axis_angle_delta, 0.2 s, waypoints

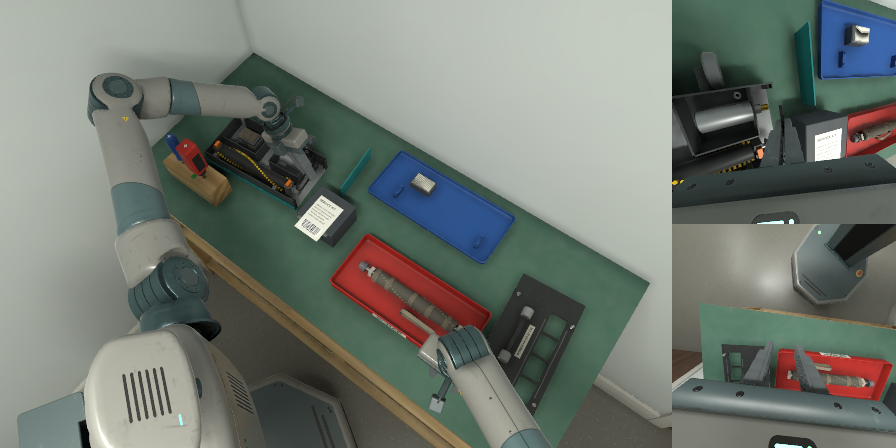R 504 -41 183, 0 0 -100, -50 86 0, 40. L 422 601 75, 24 -33 -91, 54 -74 41, 4. Base. Camera 299 -163 1297, 10 44 -89, 93 -35 -7

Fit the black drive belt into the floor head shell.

right position: 0.0 0.0 0.0
left position: 0.0 0.1 -2.1; rotation: 0.32 -0.72 -0.61 0.6; gripper: 0.0
base: 0.0 0.0 0.0
